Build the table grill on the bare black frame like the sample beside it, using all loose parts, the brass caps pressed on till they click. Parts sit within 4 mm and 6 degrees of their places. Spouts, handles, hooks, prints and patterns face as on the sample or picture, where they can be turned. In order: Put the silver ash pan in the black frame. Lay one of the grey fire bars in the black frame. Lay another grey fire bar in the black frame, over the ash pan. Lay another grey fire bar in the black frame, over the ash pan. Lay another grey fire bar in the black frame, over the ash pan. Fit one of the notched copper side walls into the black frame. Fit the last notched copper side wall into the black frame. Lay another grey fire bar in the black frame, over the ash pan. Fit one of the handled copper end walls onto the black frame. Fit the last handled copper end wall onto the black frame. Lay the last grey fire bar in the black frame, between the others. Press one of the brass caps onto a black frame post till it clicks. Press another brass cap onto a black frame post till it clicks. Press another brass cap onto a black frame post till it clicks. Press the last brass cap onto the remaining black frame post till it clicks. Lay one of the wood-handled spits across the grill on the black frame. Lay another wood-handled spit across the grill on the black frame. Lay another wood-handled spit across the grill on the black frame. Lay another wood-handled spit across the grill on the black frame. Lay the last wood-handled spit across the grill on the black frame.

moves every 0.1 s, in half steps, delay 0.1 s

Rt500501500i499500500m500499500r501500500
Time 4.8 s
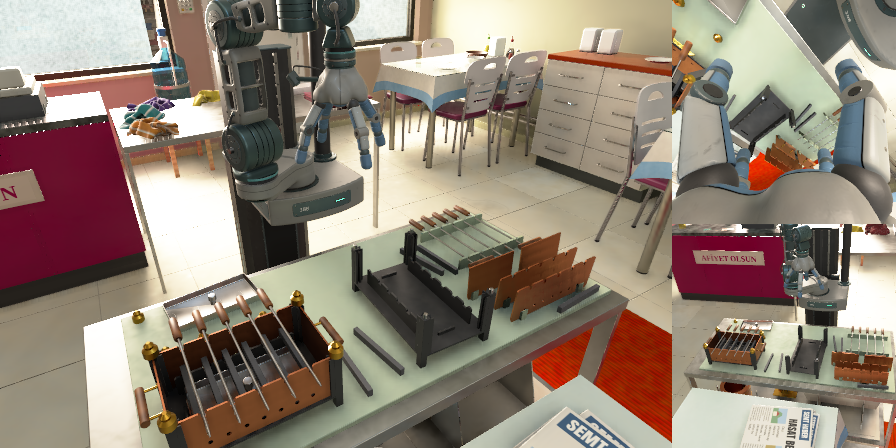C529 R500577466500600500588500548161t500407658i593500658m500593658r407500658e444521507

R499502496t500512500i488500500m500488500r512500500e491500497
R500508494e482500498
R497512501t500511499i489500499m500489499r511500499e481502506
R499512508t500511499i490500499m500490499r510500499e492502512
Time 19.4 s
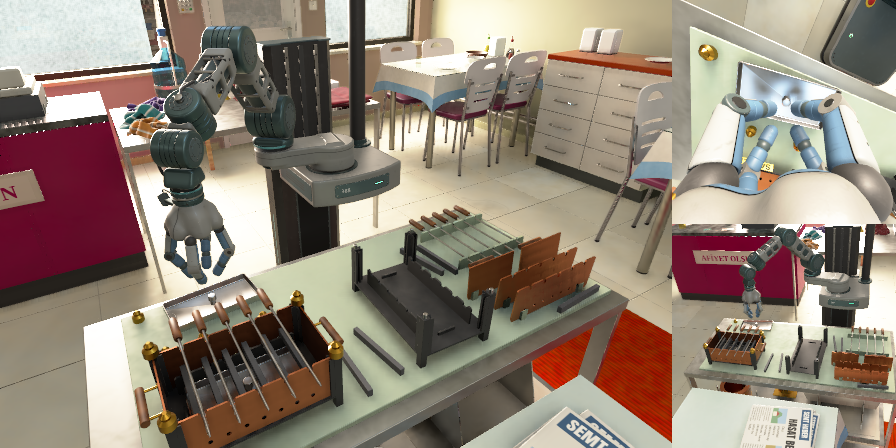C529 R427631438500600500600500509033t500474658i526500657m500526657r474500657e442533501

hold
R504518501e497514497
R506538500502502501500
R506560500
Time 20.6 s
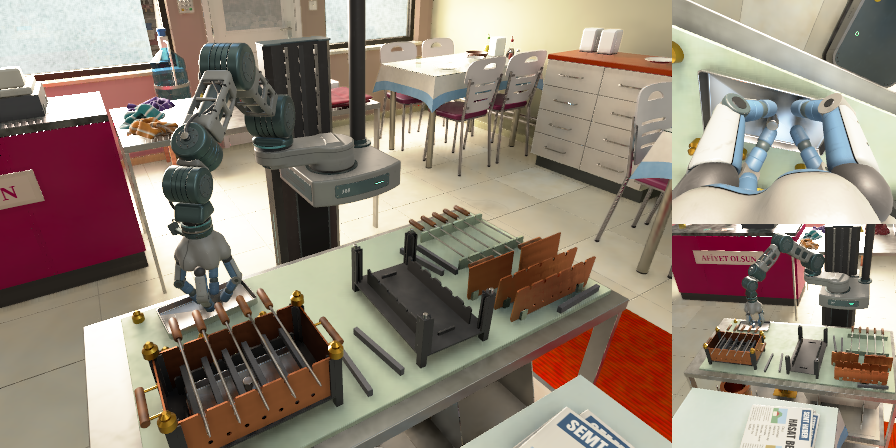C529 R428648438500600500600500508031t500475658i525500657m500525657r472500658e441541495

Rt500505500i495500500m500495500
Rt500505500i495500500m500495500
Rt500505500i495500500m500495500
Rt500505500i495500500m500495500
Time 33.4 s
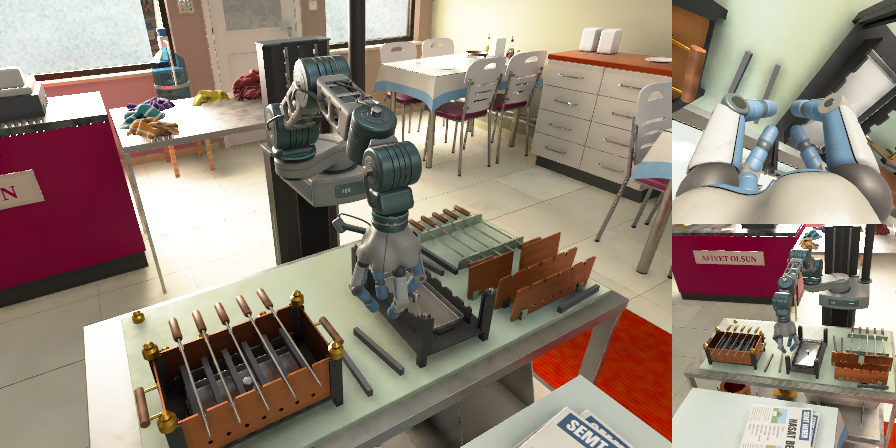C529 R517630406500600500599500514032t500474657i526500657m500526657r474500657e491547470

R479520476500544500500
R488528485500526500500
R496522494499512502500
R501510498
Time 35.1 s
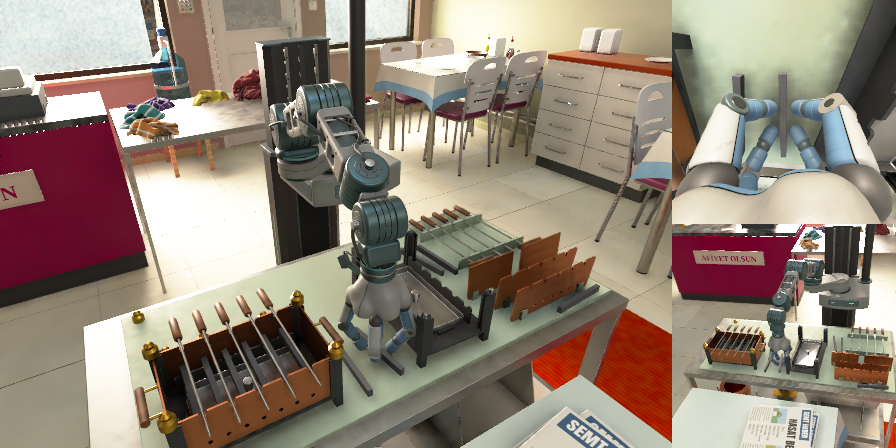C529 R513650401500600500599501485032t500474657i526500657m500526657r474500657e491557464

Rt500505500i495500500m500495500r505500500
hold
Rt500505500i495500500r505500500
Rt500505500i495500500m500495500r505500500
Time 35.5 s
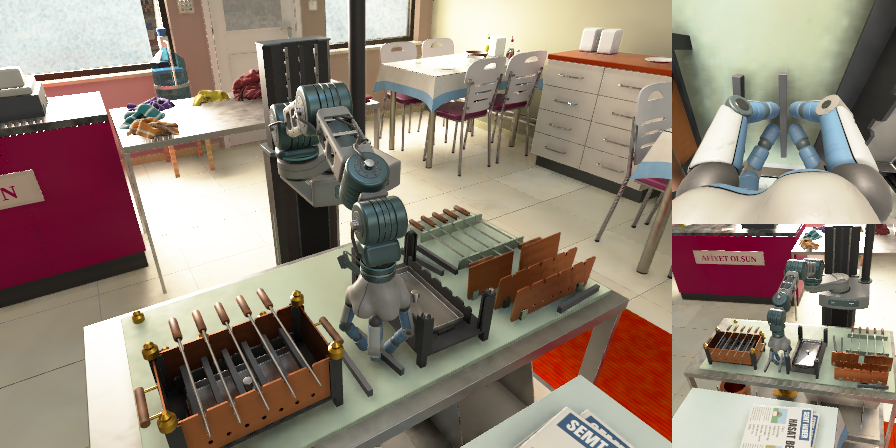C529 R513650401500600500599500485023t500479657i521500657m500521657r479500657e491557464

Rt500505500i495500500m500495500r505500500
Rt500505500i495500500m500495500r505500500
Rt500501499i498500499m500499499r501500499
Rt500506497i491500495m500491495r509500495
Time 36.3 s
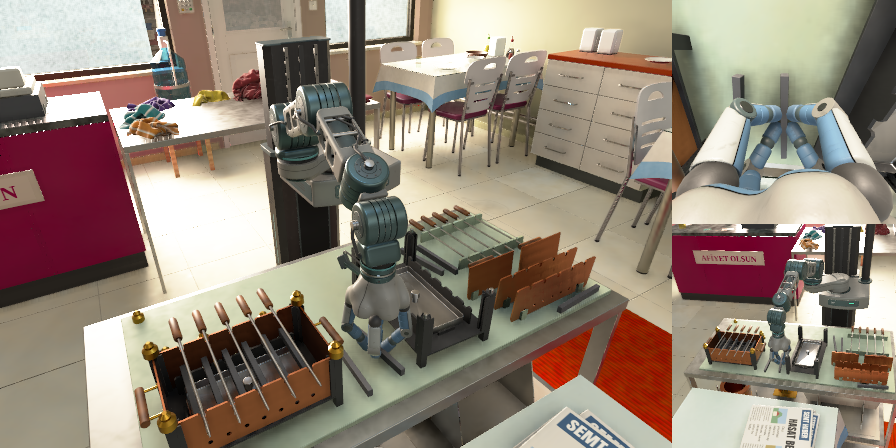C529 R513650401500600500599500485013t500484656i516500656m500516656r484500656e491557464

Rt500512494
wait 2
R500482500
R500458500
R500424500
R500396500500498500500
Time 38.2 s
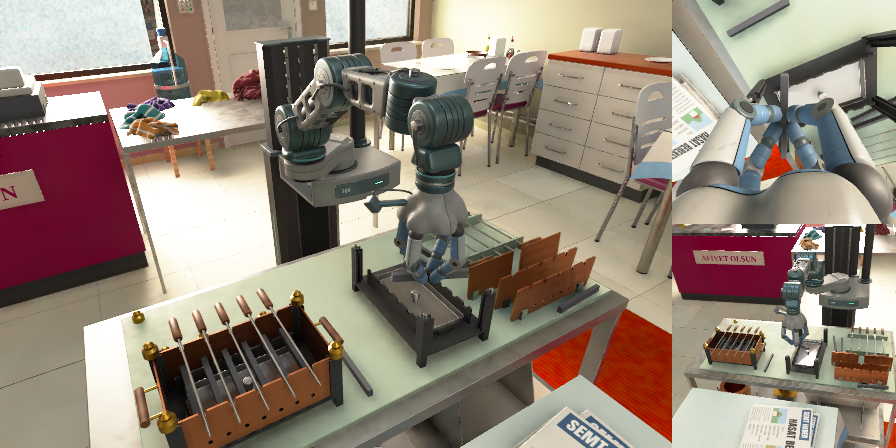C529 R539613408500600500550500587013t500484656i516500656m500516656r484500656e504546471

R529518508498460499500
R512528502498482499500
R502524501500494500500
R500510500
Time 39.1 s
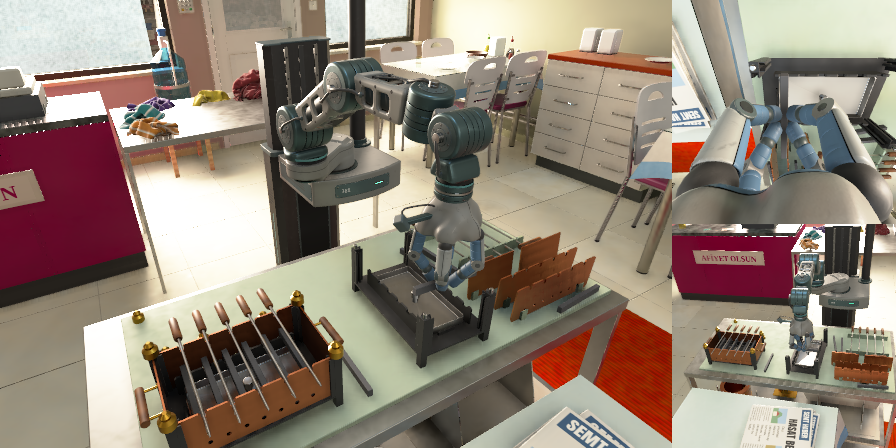C529 R543618409500600500532501595013t500484656i516500656m500516656r484500656e506547471

R500514500
R500530500500498500500
R500550500
R500562500e498530495
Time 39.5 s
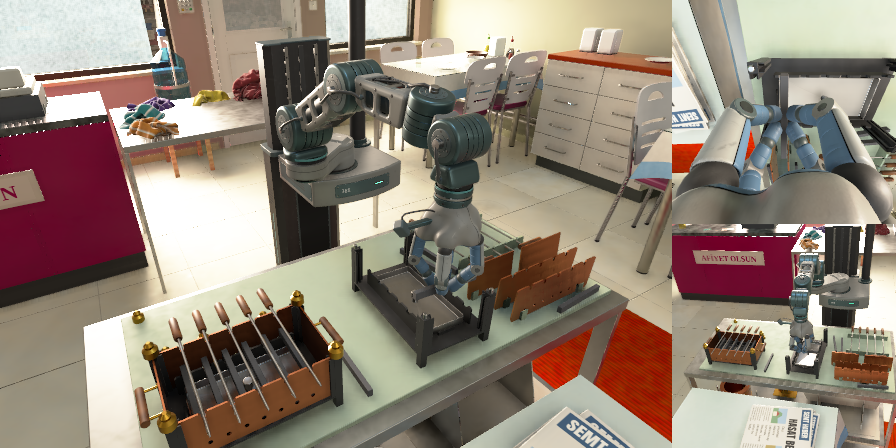C529 R543623408500600500532501595013t500484656i516500656m500516656r484500656e507549470

R500554500e497526497
R500538500
R500524500
R500518500
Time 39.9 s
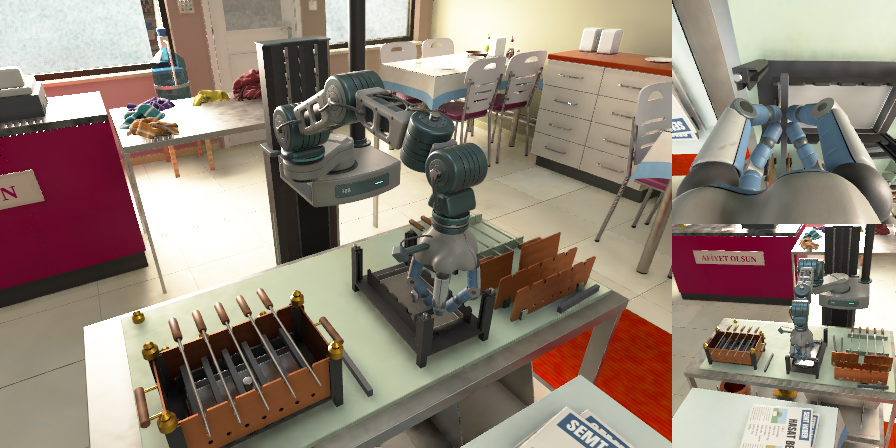C529 R543634408499600500532500595013t500484656i516500656m500516656r484500656e507553469

R499510502
hold
hold
hold
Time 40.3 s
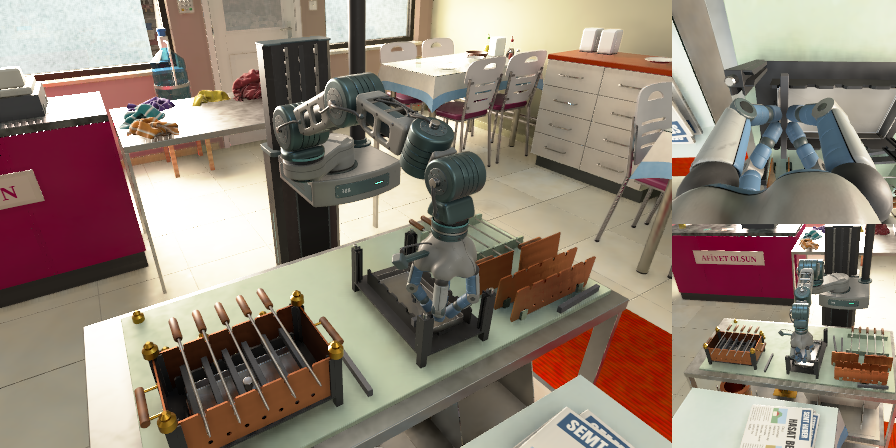C529 R543635408500600499532501595013t500484656i516500656m500516656r484500656e507554469

Rt500509496i485500492m501485493r514500493
Rt500503499i495500498m500495498r505500498
Rt500499500i501500500m500501500r499500500
Rt500497500i503500500m500503500r497500500
Rt500496499i504500499m500504499r496500499
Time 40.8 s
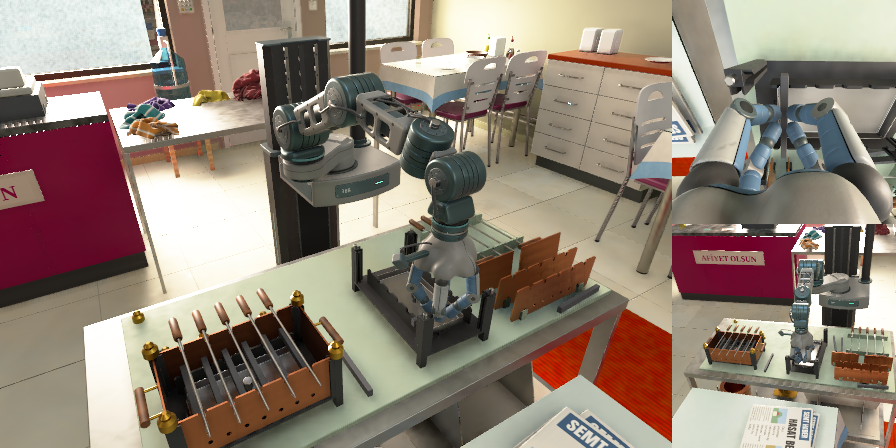C529 R543635408500600499532501595016t500483657i518500657m500518657r482500657e507554469

R500500500
hold
hold
R500496500
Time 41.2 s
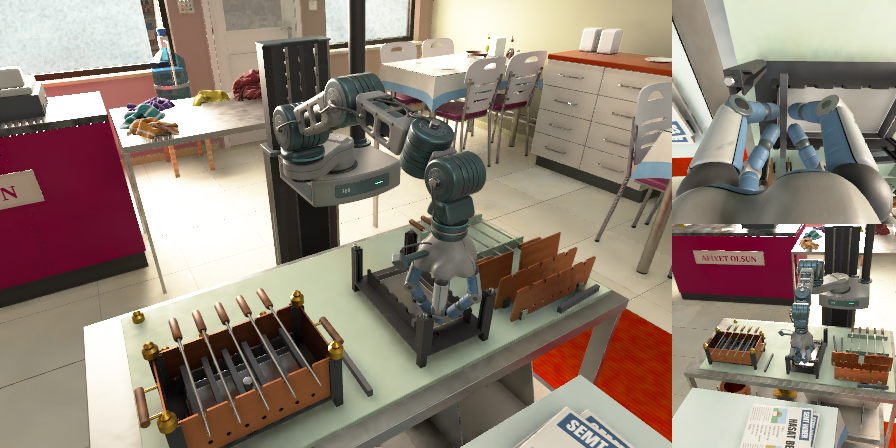C529 R543636409500600500532500595023t500479656i521500656m500521656r479500656e507554469

R497482501498506499500
R494466504496516499500
R485460507494538498500t500499501i501500501m500501501r499500501
R475462510491558495500t500497501i502500501m500503501r497500501
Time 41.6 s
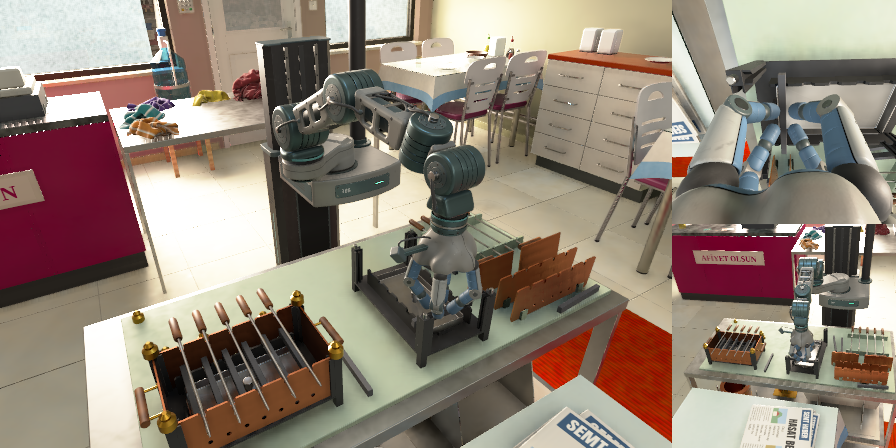C529 R542631409500600498540502592023t500479656i521500656m500521656r479500656e504550471

R472474513488568492500t500497501i503500501
R471484515488572492500m500502501r498500501e465472539
R472492513489572490500e466482537
R472496513489572488500
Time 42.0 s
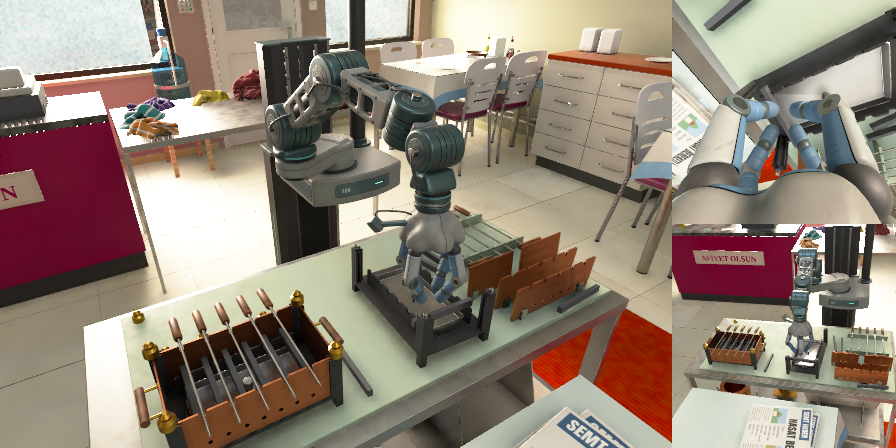C529 R536626412502599488580505560029t500476657i524500657m500524657r476500657e497543480

R472498513488574485500
R474498514489572483500
R471500515490572481500
R469500515490572480500
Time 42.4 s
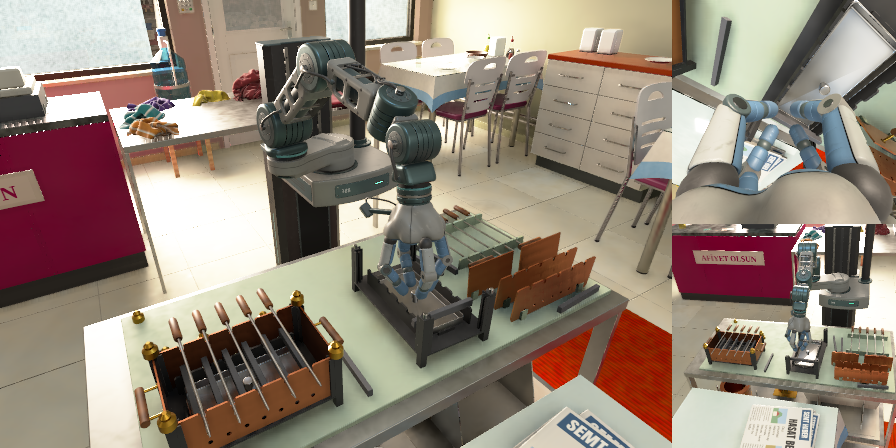C529 R531625414505597478599498510029t500476657i524500657m500524657r476500657e490538488

R472500513492570476500
R472500513492570474500
R469500515492570474500e471490534
R471500515493570472500e474494538
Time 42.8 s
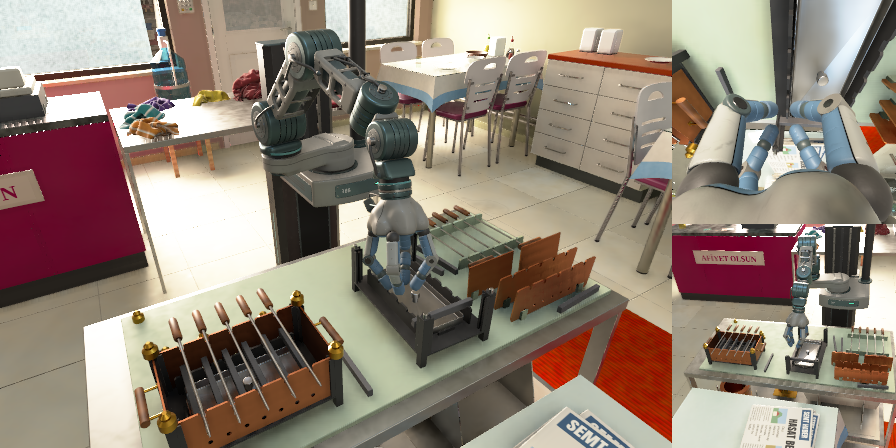C529 R524625417507594468589479460029t500476657i524500657m500524657r476500657e484535495

R472500513493568470500
R472500513494566468500
R472502513494566468500
R472500513493566466500
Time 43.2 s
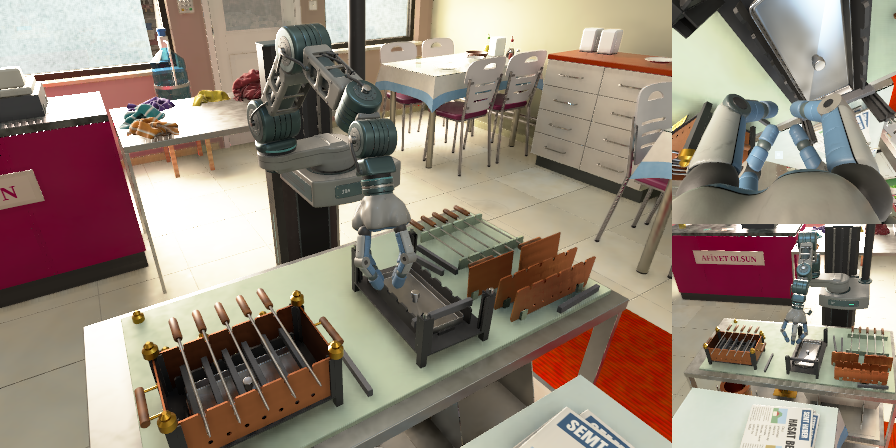C529 R518626420510591459552460424029t500476657i524500657m500524657r476500657e479533502

R471500515494566464500
R471502515494564462500
R472500513495562460500e479496535
R470500513496562458500e479498537
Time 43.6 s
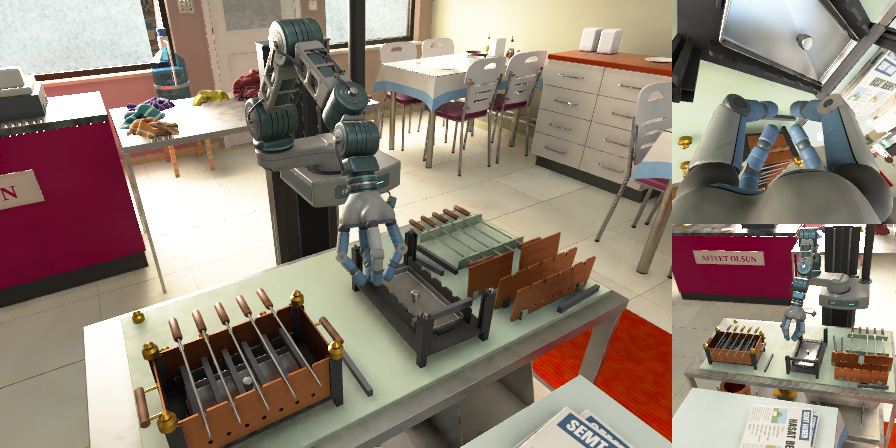C529 R512626422511585449499449414029t500476657i524500657m500524657r476500657e475531509

R469500515496562456500
R472502513497560454500
R472502513495558454500
R471500515496558452500
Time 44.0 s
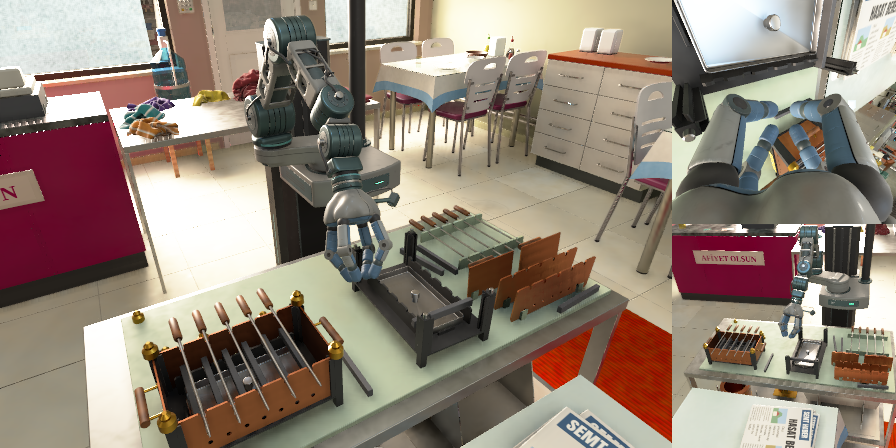C529 R506626425514580441446456428029t500476657i524500657m500524657r476500657e471530516

R471500515498556451500
R472502513499554449500
R472502513497554448500
R472502513498554446500
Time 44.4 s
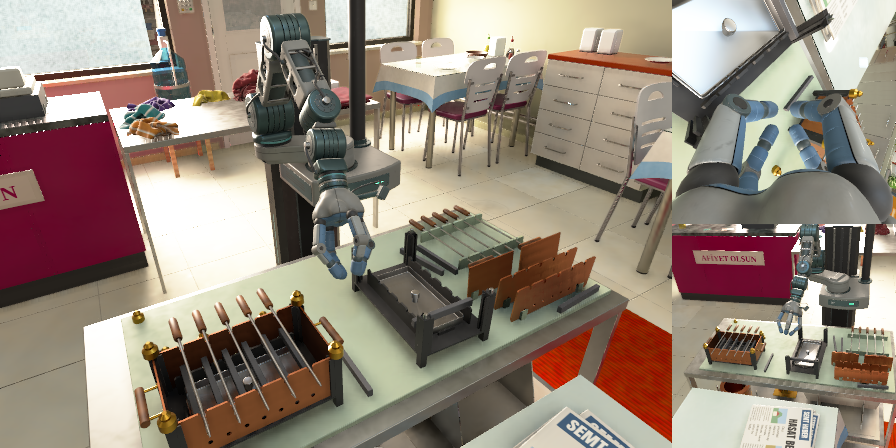C529 R500625428516573433410483460029t500476657i524500657m500524657r476500657e468529521

R472502513498552444500
R472502513498550444500
R471504511499548442500
R475506506499546442500e491500495
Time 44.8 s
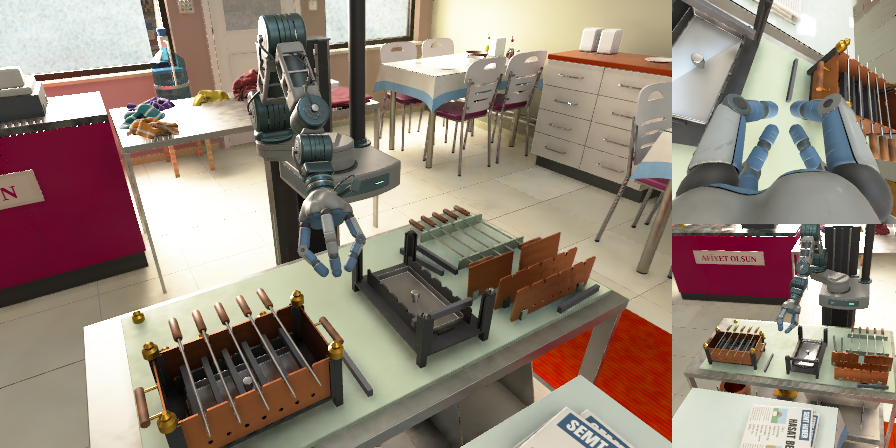C529 R494626431517565426403522497029t500476657i524500657m500524657r476500657e466530525

R477516492500542445500e494512481
R485526476500534451500
R494530468500522470500
R504526465
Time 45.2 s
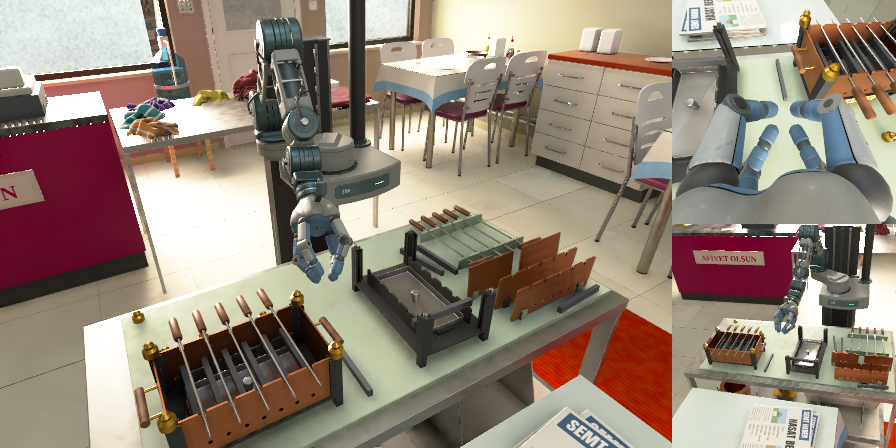C529 R490629428518558421421557523029t500476657i524500657m500524657r476500657e466534519

R507518473
R502508488
R501502498
hold
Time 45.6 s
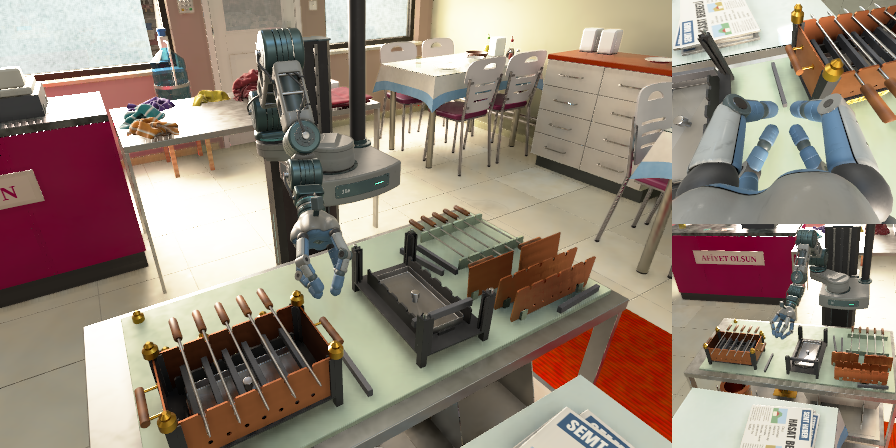C529 R490633423518558420422558524029t500476657i524500657m500524657r476500657e467537516

R501500498
hold
R501502498
R505510487
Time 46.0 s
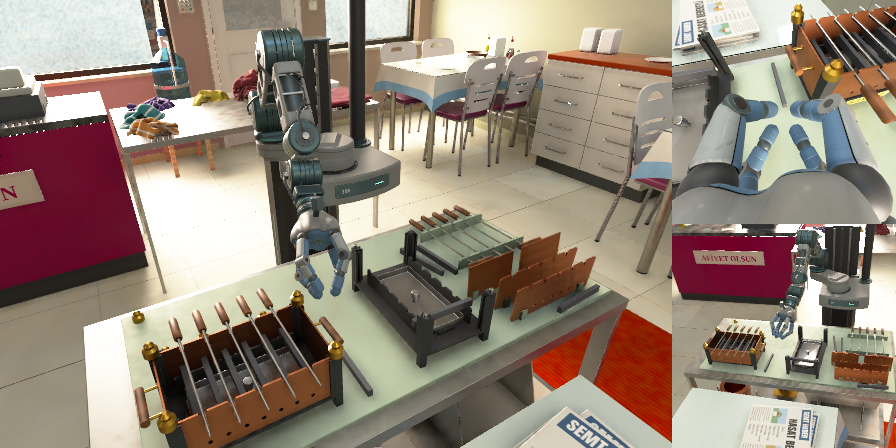C529 R491633423518558420422558524029t500476657i524500657m500524657r476500657e467537515

R508520471
R512536449
R517548434
R517548434498500499500
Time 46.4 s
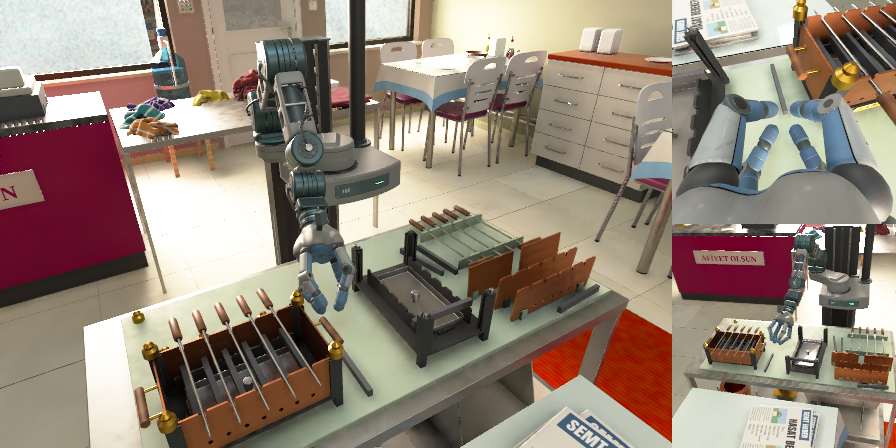C529 R493640413518558420422558524029t500476657i524500657m500524657r476500657e469544506

R513538445
R508528460
R505520472e504530482
R505510487e501516496
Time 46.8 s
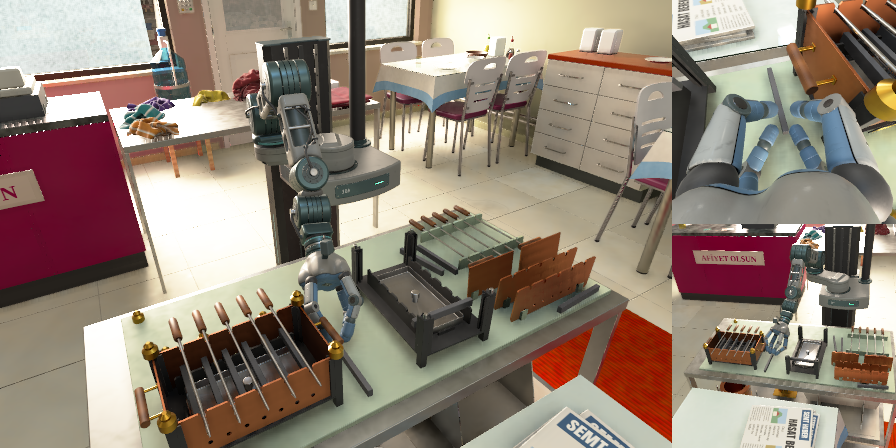C529 R495647403518557420422558524029t500476657i524500657m500524657r476500657e470552498

hold
hold
R501498498
Rt500504500i496500500m500495500r505500500
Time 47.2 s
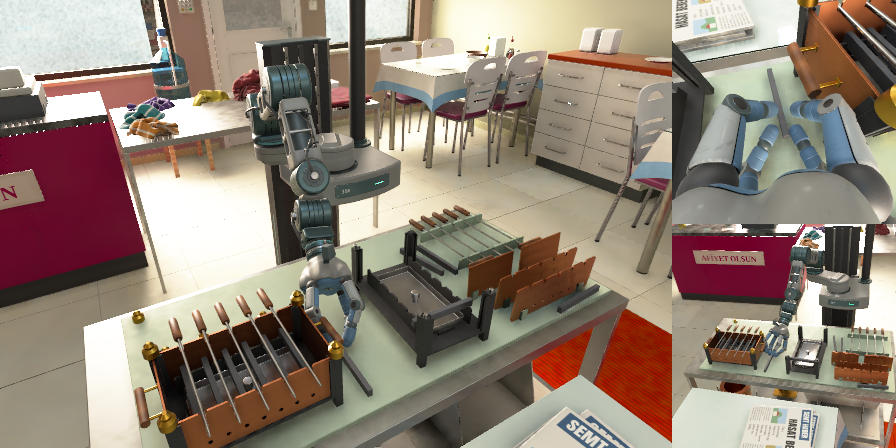C529 R495647403518557420422558524029t500476657i524500657m500524657r476500657e470553498

R500502500
R500504500t500504500i496500500m500495500r505500500
R500504500t500504500i496500500m500495500r505500500
R500504500t500504500i496500500m500495500r504500500
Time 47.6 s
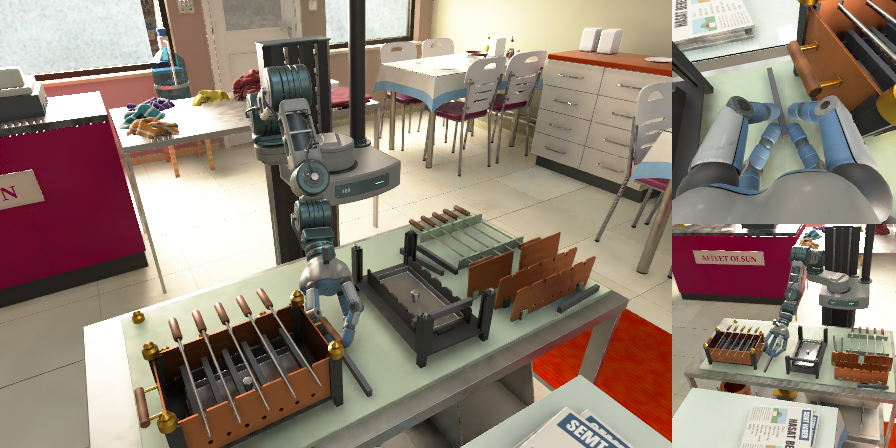C529 R495648403518557420422558524019t500481657i520500657m500519658r481500658e471553497

R500504500i496500501m500500499r499500500
R500506500t500501499i498500499m500496498r504500498
Rt500504497i492500495m500489494r512500494
Rt500509495i485500491m500481490r519500490
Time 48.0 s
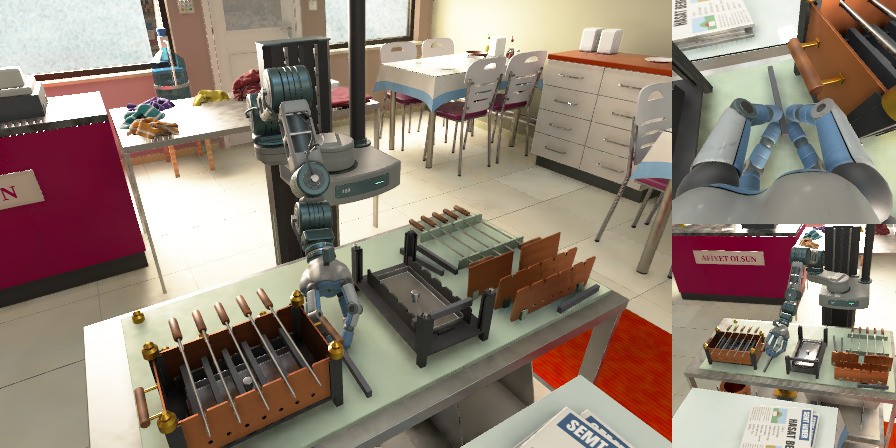C529 R496649403518557420422558524014t500485656i515500656m500517657r482500657e471554497

Rt500512494i481500489m500477487r523500487
Ri486500492m500477487r523500487
Rt500502499i496500497m500486492r515500492
R498498506t500495502i506500502m500495498r506500497
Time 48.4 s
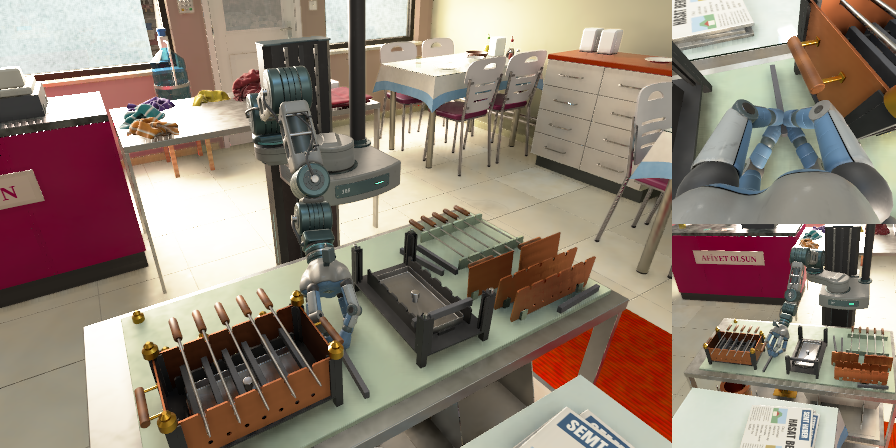C529 R496649403518557420422558524008t500489654i509500652m500516657r484500657e471554497

R495496520t500494503i508500503m500497499r503500499
R491496533t500495502
R490498541t500502498i497500498m500489494r512500494
R489500545t500510495i486500493m500480489r521500489
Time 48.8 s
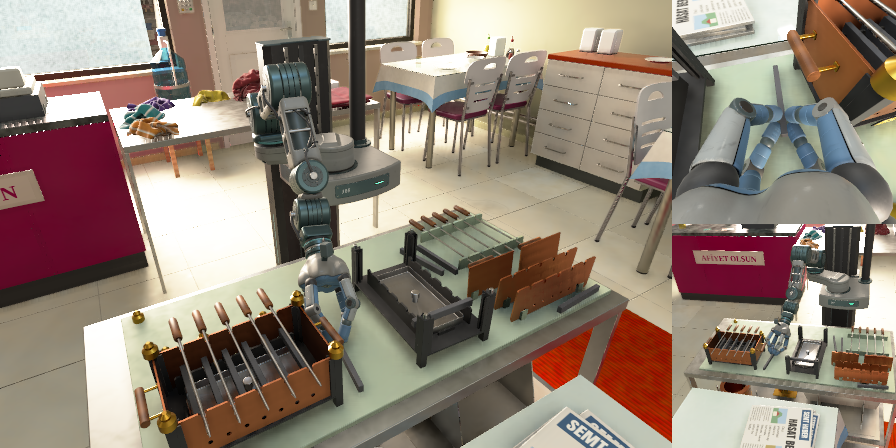C529 R494648409518557420422558524014t500484656i515500655m500517657r482500657e470552500

R488500547t500512494i482500490m500477486r524500486
R489500545
R489500545t500502499i496500498m500485492r516500492
R488500547t500495502i505500502m500494497r506500497
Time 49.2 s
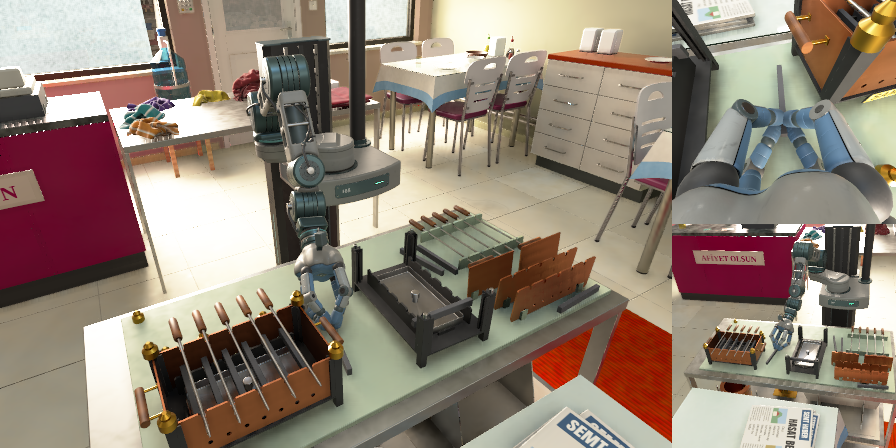C529 R491648419518557420422558524008t500489653i508500652m500516656r484500657e469548505

R485500548t500493503i508500504m500497499r503500499
R487500542i507500503m500497499
R492500535t500502499i497500499m500489495r511500494
R494502523t500510495i486500492m500480489r520500488
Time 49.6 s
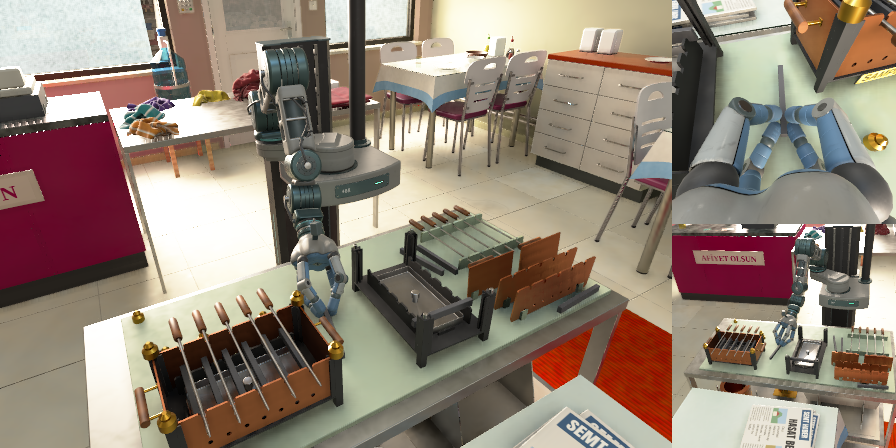C529 R489648428518557420422558524015t500483656i515500655m500517657r483500658e469546510

R498500512t500512493i483500489m500477486r524500485
Rt500508495i487500492r523500486
R500500500t500502499i497500498m500485492r515500492
Rt500495502i506500503m500494497r506500497
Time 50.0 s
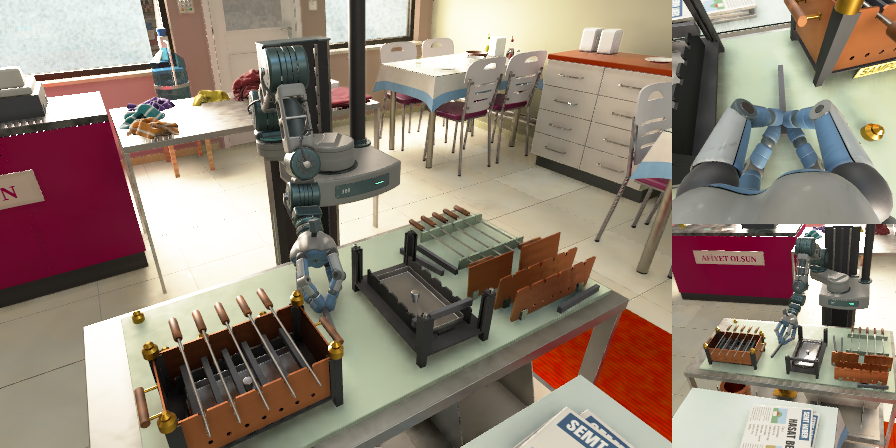C529 R488648430518557420422558524008t500489653i508500651m500515656r484500657e469545510

Rt500493504i509500505m500497499r503500499
Rt500495503i508500504m500497499
Rt500501500i501500500m500492496r509500496
Rt500509496i488500494m500483491r518500491
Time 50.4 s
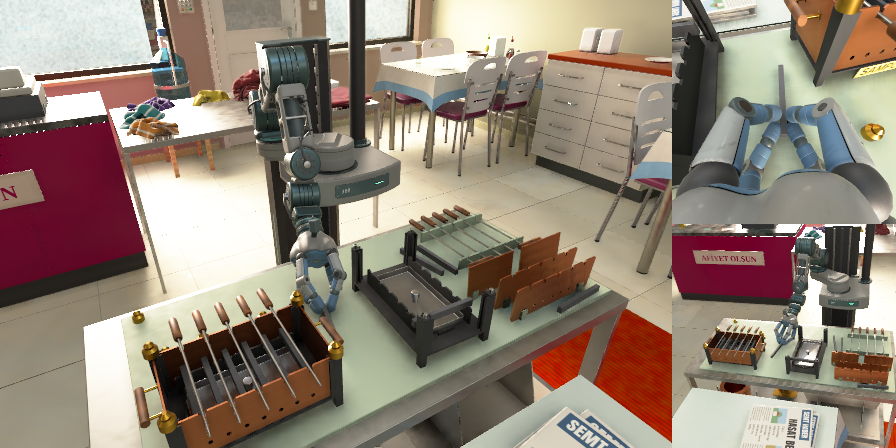C529 R488648430518557420422558524015t500483656i516500655m500517657r483500657e469545510

Rt500513493i481500489m500476486r524500486
Ri485500491
Rt500503498i493500496m500482490r518500490
Rt500497501i503500501m500491495r509500495
Rt500493503i509500504m500497499r503500498
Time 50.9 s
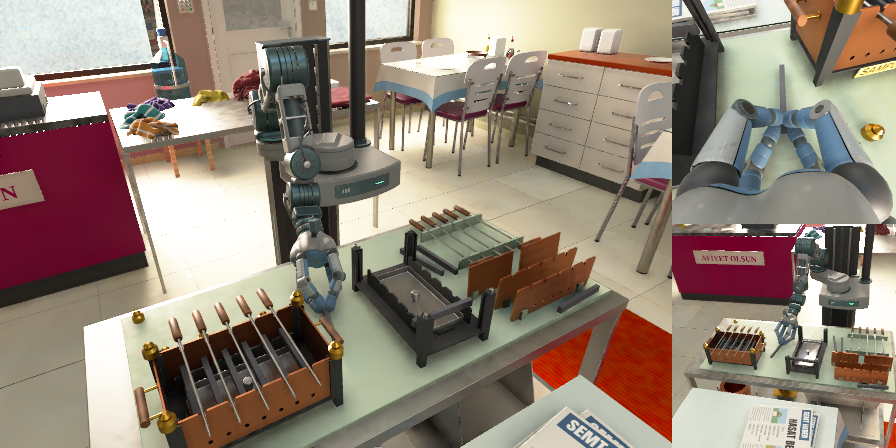C529 R488648430518557420422558524008t500489653i509500652m500516657r484500657e469545510

R500498500t500493503i509500504m500498499r502500499
R500496500t500493502i509500503m500501499r499500499
R500496500t500493502i509500503m500505500r495500500
R500496500t500493501i508500502m500507500r494500500
